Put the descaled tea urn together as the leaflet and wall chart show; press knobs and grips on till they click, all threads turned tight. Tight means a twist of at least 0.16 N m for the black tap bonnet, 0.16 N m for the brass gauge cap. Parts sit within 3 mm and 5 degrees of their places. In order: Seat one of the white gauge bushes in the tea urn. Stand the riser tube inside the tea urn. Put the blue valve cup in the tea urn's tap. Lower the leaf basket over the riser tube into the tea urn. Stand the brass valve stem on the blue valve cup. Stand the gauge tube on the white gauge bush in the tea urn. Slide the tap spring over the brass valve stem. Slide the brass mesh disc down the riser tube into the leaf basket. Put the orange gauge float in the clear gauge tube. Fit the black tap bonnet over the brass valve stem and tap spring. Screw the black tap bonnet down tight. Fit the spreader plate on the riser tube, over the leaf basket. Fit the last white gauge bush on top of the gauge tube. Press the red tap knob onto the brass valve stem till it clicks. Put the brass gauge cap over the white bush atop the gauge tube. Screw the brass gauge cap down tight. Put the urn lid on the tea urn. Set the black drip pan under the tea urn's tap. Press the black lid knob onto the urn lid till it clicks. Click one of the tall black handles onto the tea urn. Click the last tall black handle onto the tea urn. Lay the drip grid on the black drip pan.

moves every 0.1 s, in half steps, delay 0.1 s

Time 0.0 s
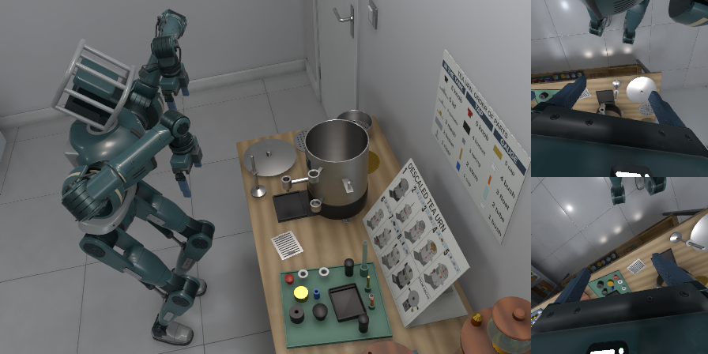C546 R421766507500600501517499599110e366725457 L407750577499600500515500599110e399717649

hold
L501504502
L501512506
L502528514
L507546523
L509556529
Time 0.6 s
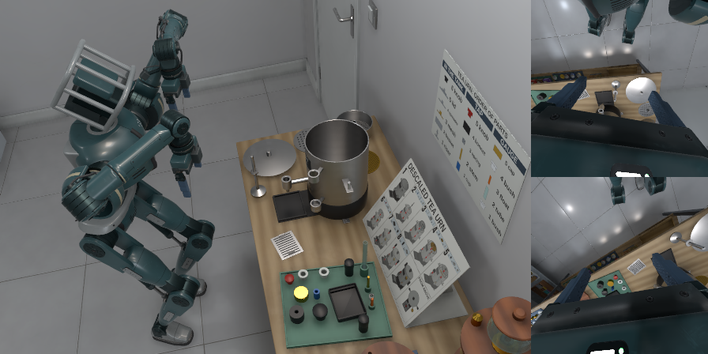C546 R421766507500600501517499599110e366725457 L408756580500600500516500599110e400720652

L507558530
L506548526
L504532518502502499500
L502516508e495502509
L501506502500500500500
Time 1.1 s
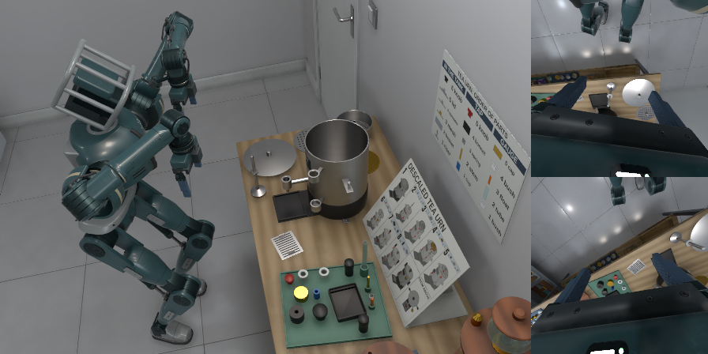C546 R421766507500600501517499599110e366725457 L409766586500600500516500599110e402725658

L500500500
hold
hold
B503498501
B512494505
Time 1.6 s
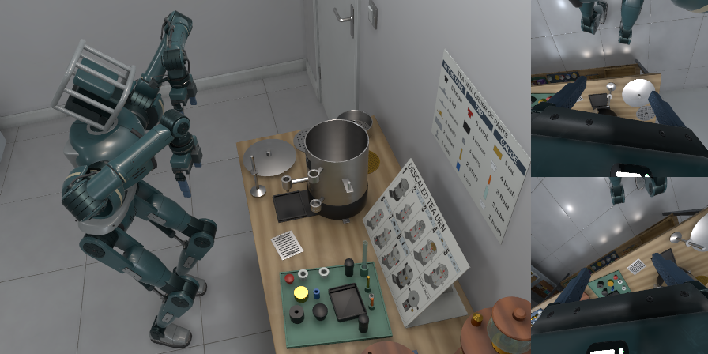C546 R421766507500600501517499599110e367725457 L409767586500600500516500599110e401725659

B525487511
B538481516
B547476519
B553474521
B557472523
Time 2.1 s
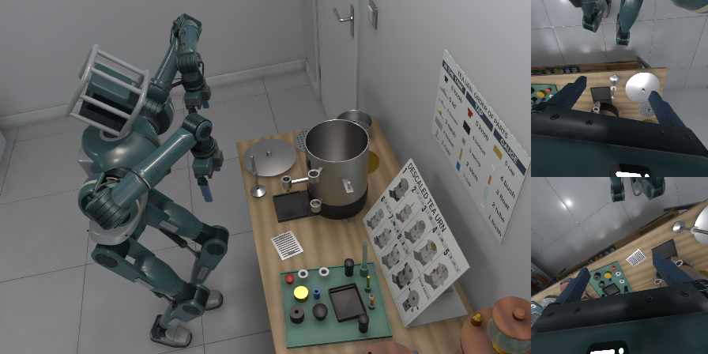C546 R443766499500600501511499599110e391725446 L426767577500600500510500599110e414725649

B556472523
B553474522
B546478519
B537482516
B525487511
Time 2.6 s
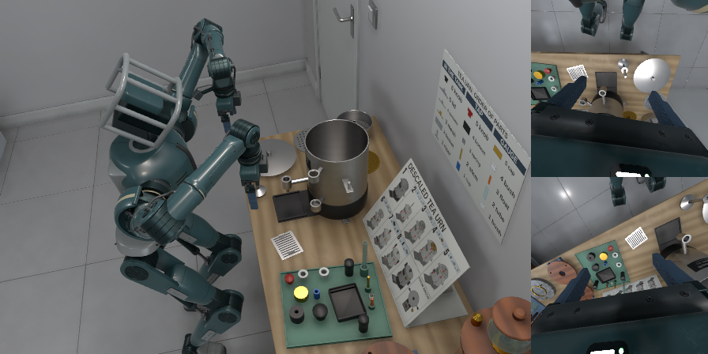C546 R470766491499600501504499600110e419725436 L448767568500600500503500600110e429725640

B512493505
hold
hold
hold
hold
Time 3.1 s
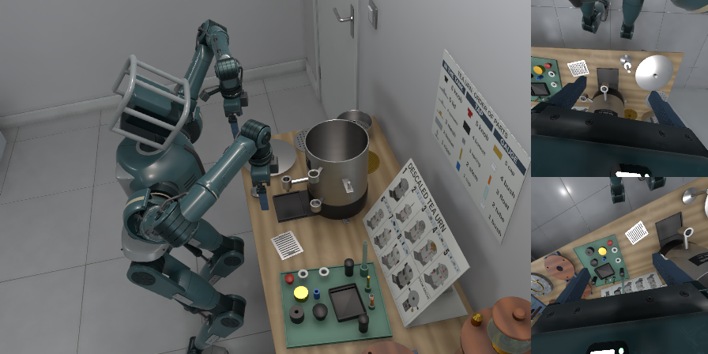C546 R475766490500600501503499600110e427725433 L452767566500600500502500600110e433725637

hold
hold
R504512498500506504460 L509500514
R511526495500514509460 L522500527
R521550492501524517460 L541500554
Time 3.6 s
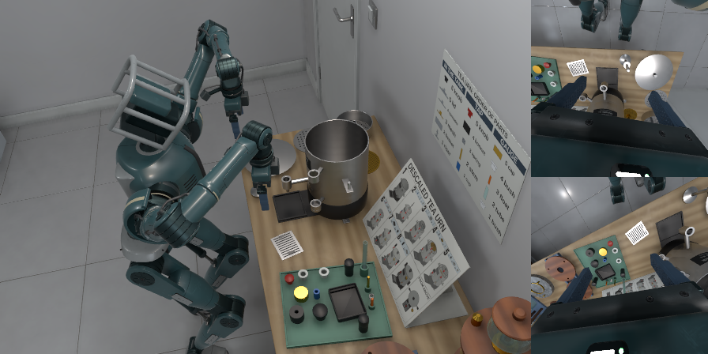C546 R476769489497600501507500600095e429726433 L454767569500600500502500600110e433726639

R530572488504536522460 L558500577
R535592486506544528460e539534499 L566500588
R541600483510550531466e541540498 L564500585
R542604485514552531500e544550495 L548500564
R545604488518554529500e544568486 L530500541
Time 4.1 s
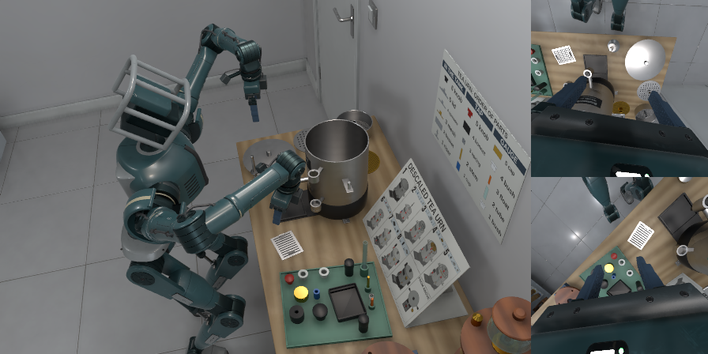C546 R485792486474596514546500589050e439736433 L469767589499600499502501600110e432736649

R547604487520554528500e542582480 L515500517
R548602489524552527500 L504500505
R549602488525552526500 L500500500
R550600490526552523500
R553600491528552518500
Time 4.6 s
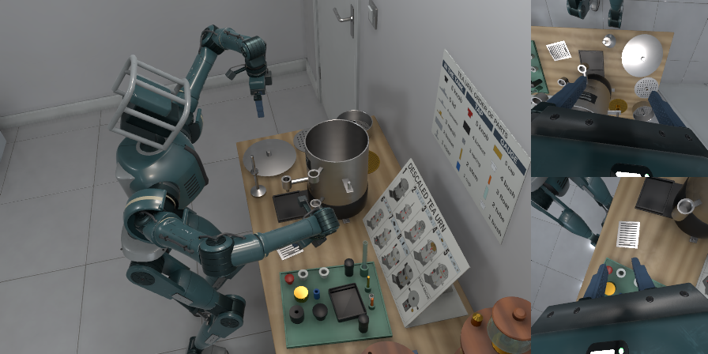C546 R496817482466583544579500561043e447753429 L470767591500600500502500600110e432737650

R553600491531552514500e511576490
R550590490529548511500
R547578491526542508500
R534556493520530504500
R522534496512520503500
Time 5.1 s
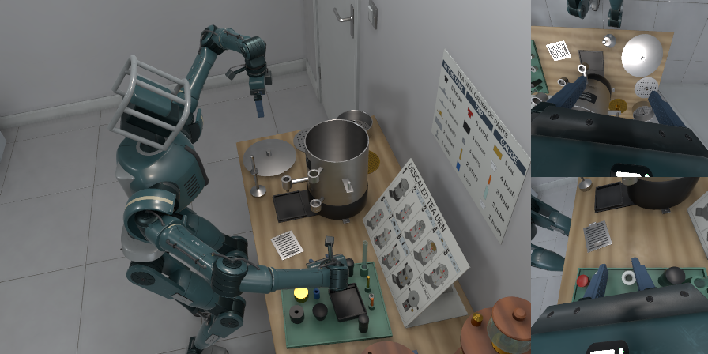C546 R509840480482565574597500523043e451773427 L470767591500600500502500600110e432737650

R511514499
hold
hold
hold
hold
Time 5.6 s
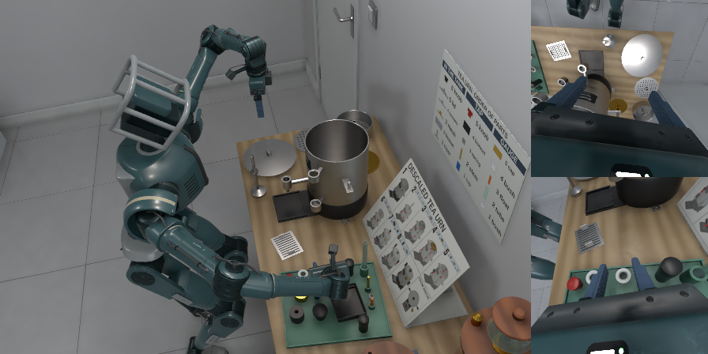C546 R511843479486562577599500517043e451778428 L470767591500600500502500600110e432737650

hold
hold
hold
R498500501
hold
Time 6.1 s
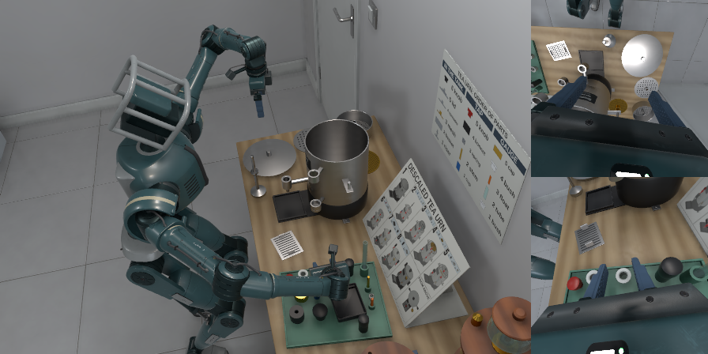C546 R511843480486562577599500517043e451778427 L470767591500600500502500600110e432737650

hold
hold
R501508497
R503514496502500499500
R503522496
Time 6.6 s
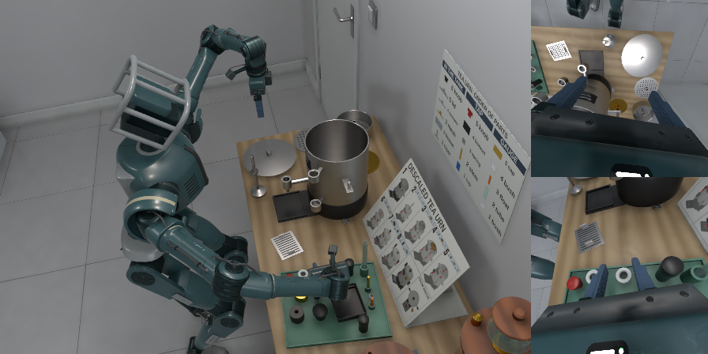C546 R511845479486562578599500517043e451779428 L470767591500600500502500600110e432737650

R501526497
R499528498
R500526500
R500522500
R501518502
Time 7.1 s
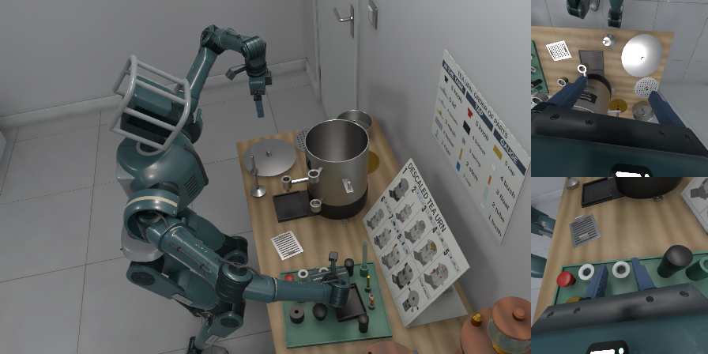C546 R511851479486561578599500517043e452783429 L470767591500600500502500600110e432737650

hold
R502504499
hold
R500500500500502500474
hold
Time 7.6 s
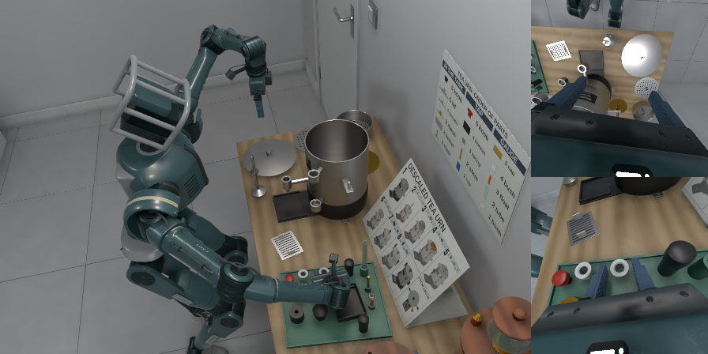C546 R511853479487561578599500517043e452784430 L470767591500600500502500600110e432737650

hold
hold
hold
hold
hold
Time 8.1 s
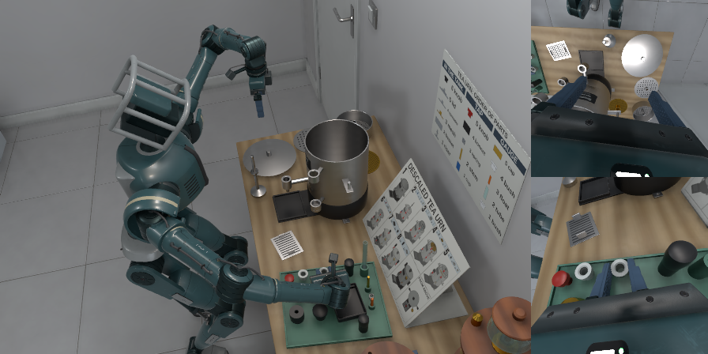C546 R511853479487561578599500516028e452784429 L470767591500600500502500600110e432737650

hold
R500486500
R499468503
R501446515
R500430533500498500500e499454494
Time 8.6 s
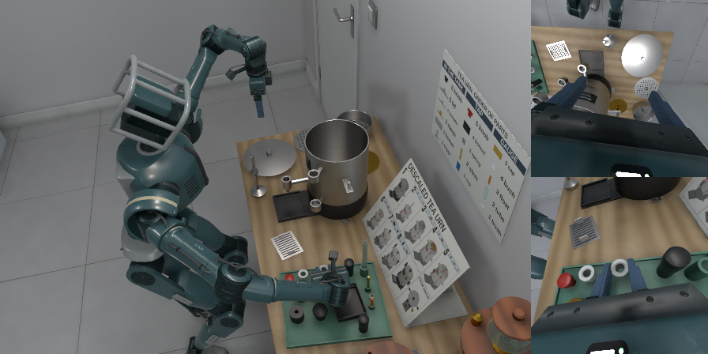C546 R511848479487561578599500516028e451782428 L470767591500600500502500600110e432737650

R498420561500492500500e506448508
R497416583500486500500e517454523
R499416600500484500500e525460535
R498420605500486500500e526458541
R494428609500486500500e530460550
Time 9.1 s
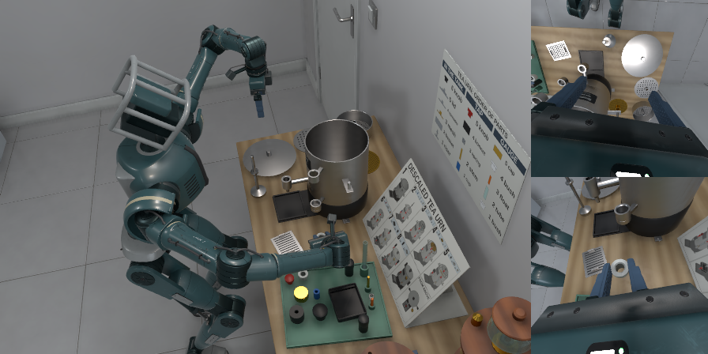C546 R511825501480562576597499526028e455768434 L470767591500600500502500600110e432737650

R493440612501488502500e531468556
R491458613501492502500
R489476604500496500500
R490492578
R494500547502498499500
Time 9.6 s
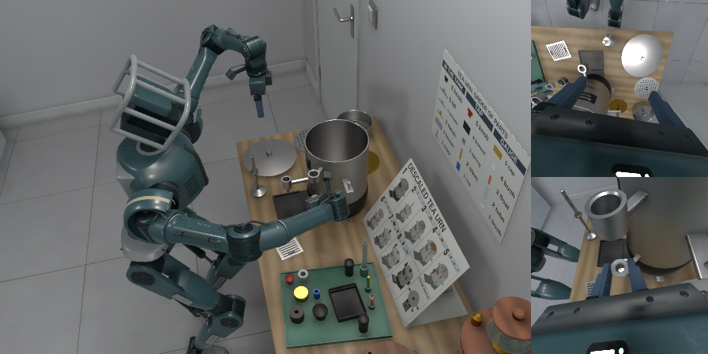C546 R509815527474562574594500533028e462763445 L470767591500600500502500600110e432737650

R497504521
hold
hold
hold
R501502497
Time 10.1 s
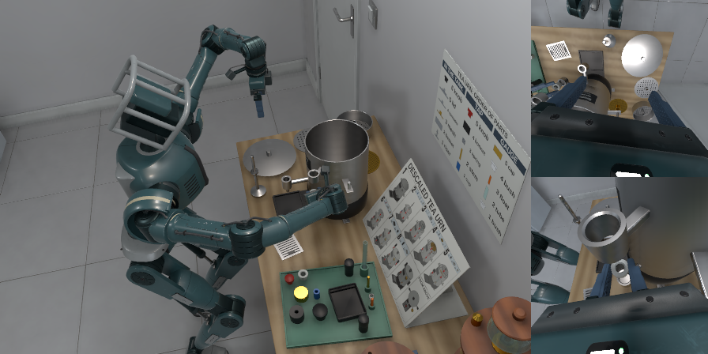C546 R509816531474561575594500533028e463764448 L470767591500600500502500600110e432737650

R501506497
R503510496499500498500
R503512496
R503512496
R502512499
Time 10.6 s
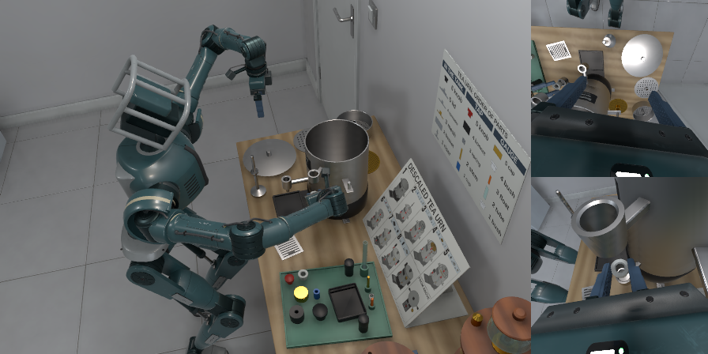C546 R509818530474561575594499533028e463765448 L470767591500600500502500600110e432737650

R502512499
R500512500
R500512500501500497500
R500512500
R500512500500500500500
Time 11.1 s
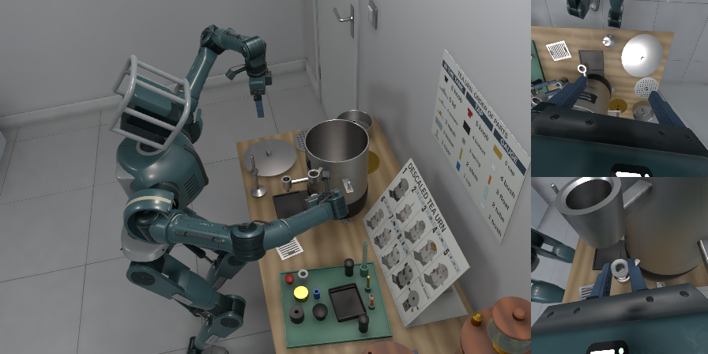C546 R509821530475561575594498533028e463766448 L470767591500600500502500600110e432737650

R500512500
R500512500
R500512500
R500510500500500500515e502500504
R500506500e502498504
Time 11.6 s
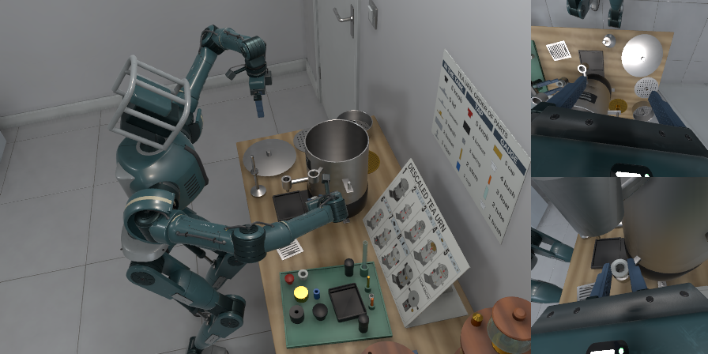C546 R509825530474561575594499533031e464768449 L470767591500600500502500600110e432737650

Re501498502
R500502500
hold
hold
hold
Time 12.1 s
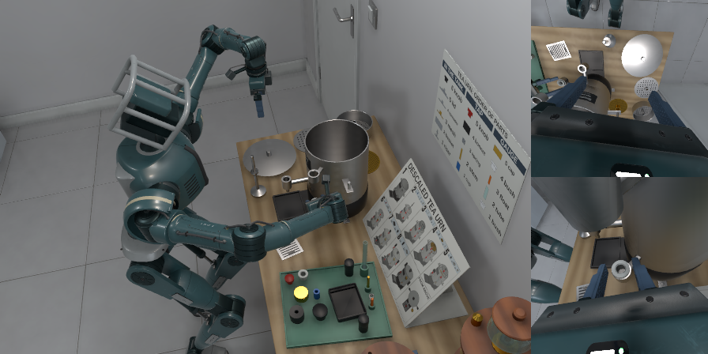C546 R509825530475561575594498533043e464768449 L470767591500600500502500600110e432737650

R504490489 L499506498500508496460
R508478479 L496516495499520494460
R509470467 L490530489498538490460e495514513
R504472461 L488544484498556486460e493522519
R492482442 L486552480494568483460e491532524
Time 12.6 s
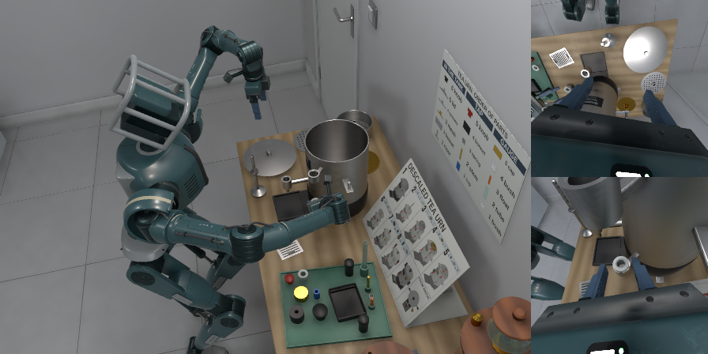C546 R510820524475561575594498533043e462766446 L469773589507600498527500596080e431740652

R480496421497498499484 L484558476492574484460
R475512399484490494500 L482558475491576485461
R478528387468482489500e471470467 L479558474486576484500
R481546376452472478500e478462482 L479560474485578487500
R488556371444464471500e481474483 L476560473484578490500
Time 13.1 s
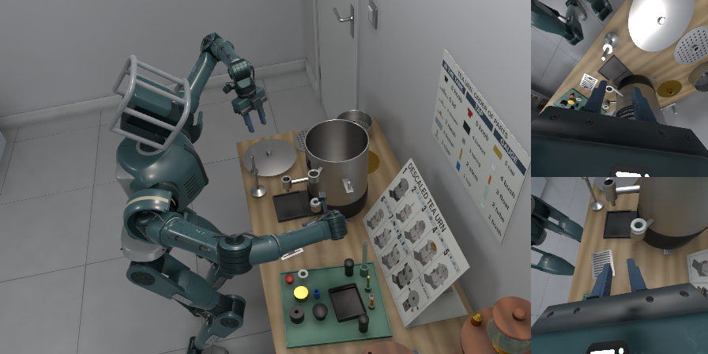C546 R505824498473577558590498544027e455760435 L464788582514597480582500557035e428753660

R492562367442460466500e475494470 L476558472481576491500
R499562366443462463500e470498463 L475556474480574494500
R502556377449466462500e464508457 L476552478483570497500
R504550392458468462500e461514454 L477546480484564499500
R503538421471476472500e467516463 L484534485487548500500
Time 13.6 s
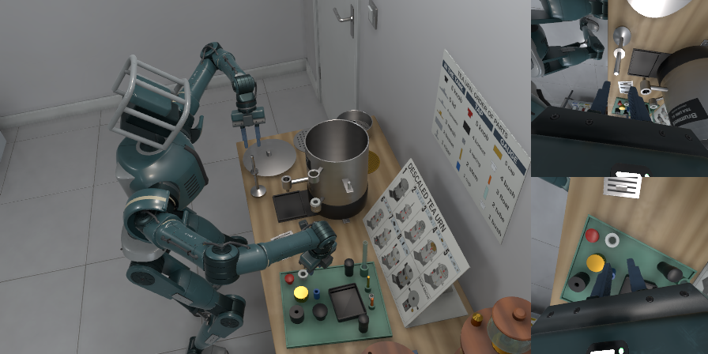C546 R504838468489599513572499569027e449760428 L458801576500592461600500501032e426762664

R501522451480486481500e477512475 L489522492491530500500
R501508479 L494510496
R502502495496498497500 L497504499500504500500
hold
R500500500
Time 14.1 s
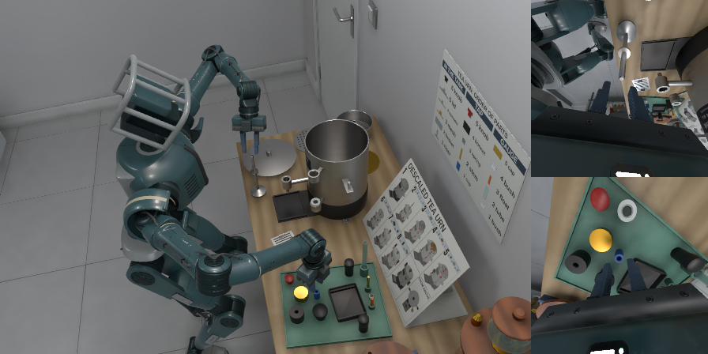C546 R504842459500600500565500576027e443763422 L456806575492590457598500482032e427765664

hold
L502510499
L501520497
L501528497
L500530500
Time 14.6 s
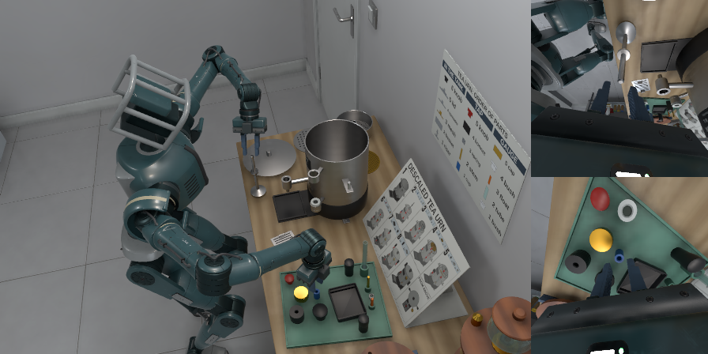C546 R504842459500600500565500576027e443763422 L457809574492590457598500482032e427766664

L500532500
L500532500
L500532500
L500530500
L500526500
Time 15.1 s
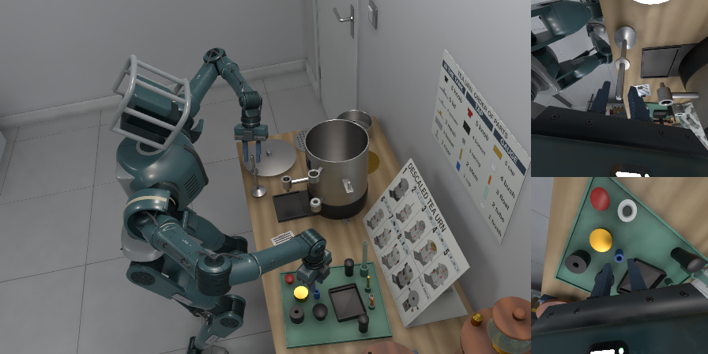C546 R504842459500600500565500576027e443763422 L457817574492590457598500482032e427769665

L500522500
L498514501
hold
L500500500
L500498500500500500468
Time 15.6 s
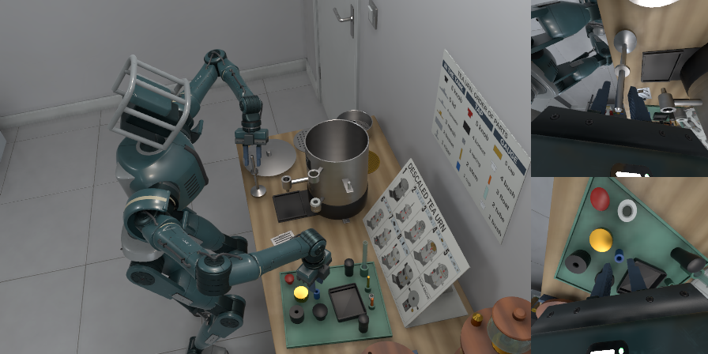C546 R504842459500600500565500576027e443763422 L456821574492590457598500482032e427770665

hold
L500500500
hold
hold
hold
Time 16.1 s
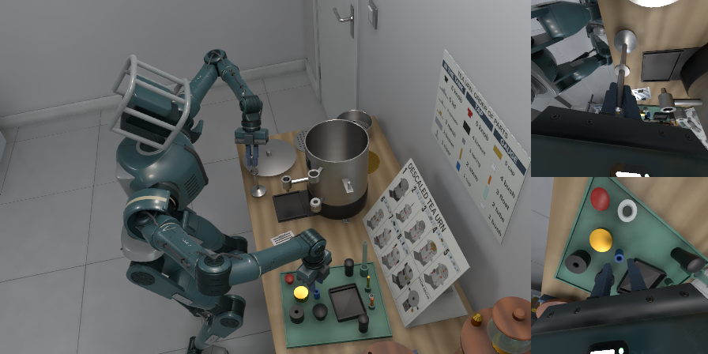C546 R504842459500600500565500576027e443763422 L456820574492590457598500482011e427770665

hold
hold
L502486499
L502470499e499484498
L502444499e500476496
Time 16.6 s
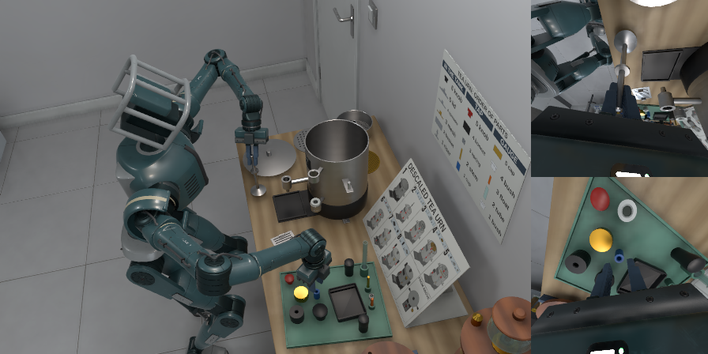C546 R504842459500600500565500576027e443763422 L457819574492590457598500482011e427770665

L504422500e500472496
L514398498500496500500e508464489
L526384494500490500500e516456483
L542378491500476500500e521452479
L555380490500462500500e523448474
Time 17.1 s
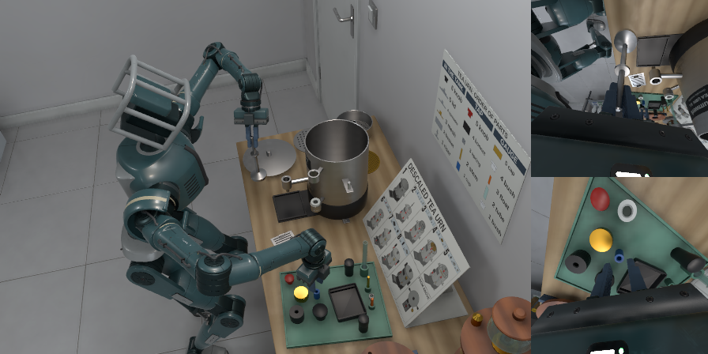C546 R504842459500600500565500576027e443763422 L460794574494590457599500487011e429761663

L563386488499456498500e523446469
L569390487499456498500e525444464
L574392487499456498500e524440458
L575394487499456498500e524436451
L577396486499454498500e525438444
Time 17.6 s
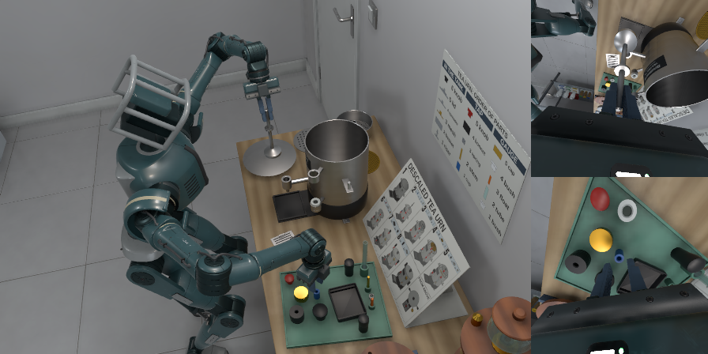C546 R504842459500600500565500576027e443763422 L480762570513590459596500529011e437743651

L584400487499454498500e525438435
L599416484500452500500e528442427
L611436483499450498500e532450418
L621462481499450498500e537464414
L628484480499452498500e542478410
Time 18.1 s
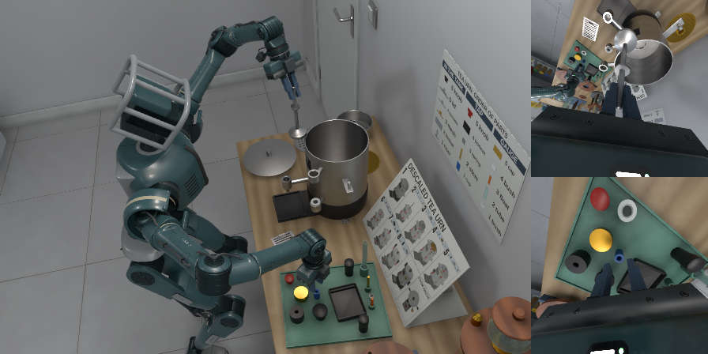C546 R504842459500600500565500576027e443763422 L506742566529590468574500567011e445729631

L622502482499456498500e545490412
L610510484501462497500e541498414
L581510488501474497500e532504432
L550506494499484498500e519504456
L524504500
